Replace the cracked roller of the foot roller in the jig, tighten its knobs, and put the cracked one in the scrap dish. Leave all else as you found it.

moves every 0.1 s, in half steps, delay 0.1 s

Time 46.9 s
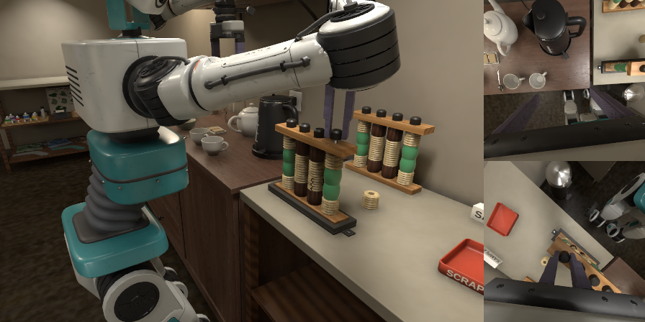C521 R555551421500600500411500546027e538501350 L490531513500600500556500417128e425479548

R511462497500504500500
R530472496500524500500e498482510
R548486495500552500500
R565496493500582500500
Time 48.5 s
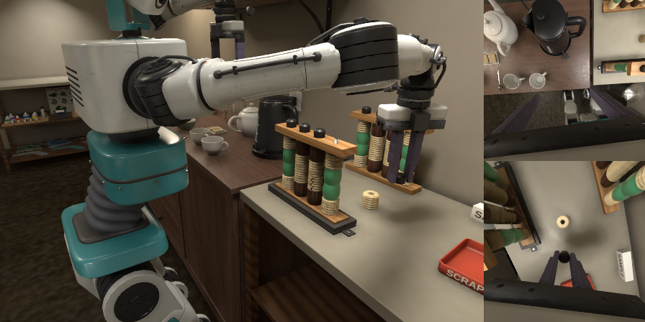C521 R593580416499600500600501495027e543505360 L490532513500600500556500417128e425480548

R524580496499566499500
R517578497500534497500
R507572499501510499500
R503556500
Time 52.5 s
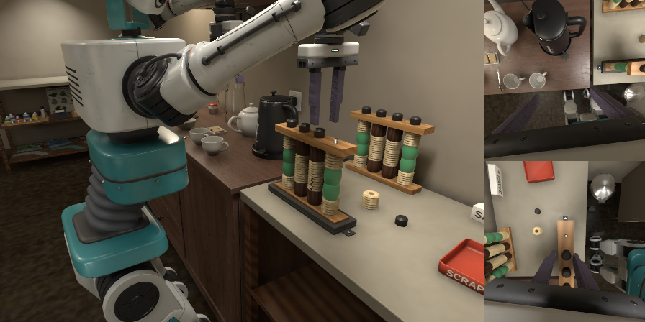C521 R549547432501600500406501465043e535484359 L490531513500600500556500417128e425479548

R497532500
R500526500501500501460
R500514500501500501460
R500504500500500500460
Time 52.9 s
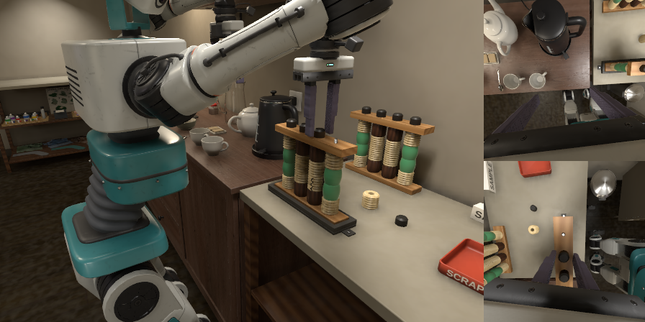C521 R548554433500600500406500466043e536486359 L490531513500600500556500417128e425479548

hold
R500500500500500500465
hold
hold
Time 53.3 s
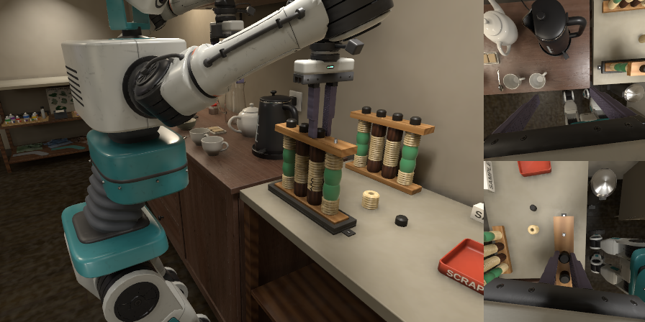C521 R548555433500600500406500466027e536487359 L490531513500600500556500417128e425479548

hold
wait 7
R500500500500484500500
R500500500500462500500
R500500500500428500500e501504501
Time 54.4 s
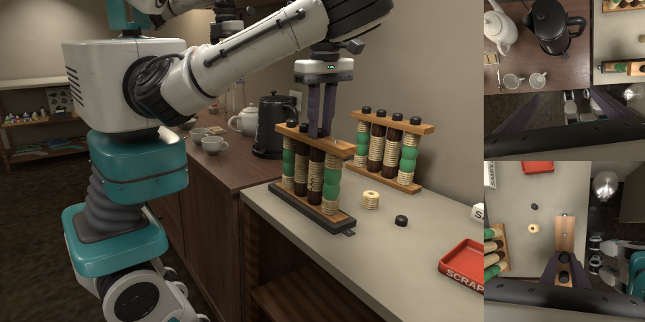C521 R548555433500600500409500458026e536487359 L490531513500600500556500417128e425479548

R500500500500402500500
R499500499500392500500
R499500499500390500500e506512500
R500500500500390500500
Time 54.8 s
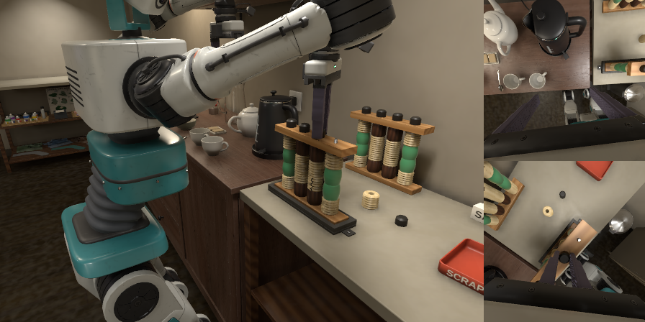C521 R548555433500600500460500408026e538489358 L490531513500600500556500417128e425480548

R500500500500390500500
R499500499500390500500e504512499
R499500499500390500500
R499500499500390500500
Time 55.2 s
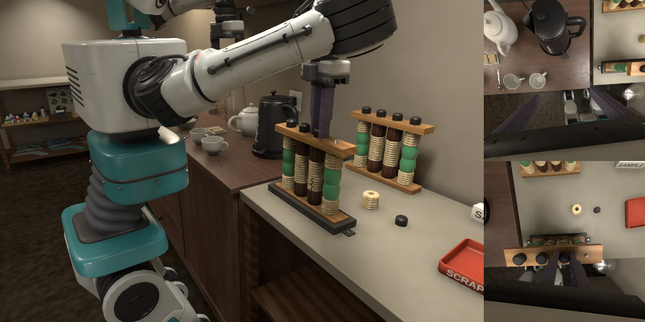C521 R548555433500600500542500409026e539492358 L490531513500600500556500417128e425480548

R500500500499390501500e504508501
R500500500499390501500
R499500499500392500500
R499500499500392500500e503510500
